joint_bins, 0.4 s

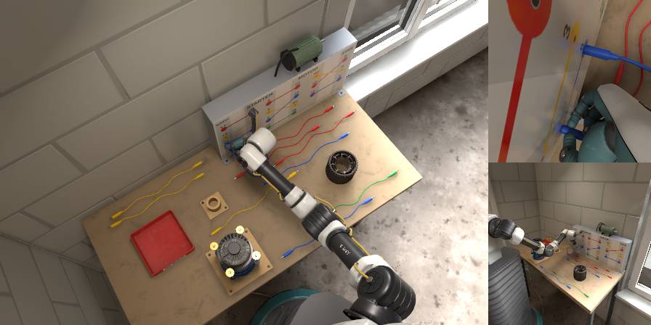R joints 36 24 68 26 -76 126, 638 -419 100, 77 44 -46, -19 -54 -82, 0, tips 16 37 106, 18 58 109, 6 45 63, -10 43 56, -22 41 51. Torso joints 422. Base. Camera 199 32 1418, 25 -30 -92, -84 -54 -5

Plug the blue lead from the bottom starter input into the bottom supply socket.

123 128 136 128 126 131 0 128 128 128 128 128 128 128 128 128 128 128 128 128 128 128 128 128 128 128
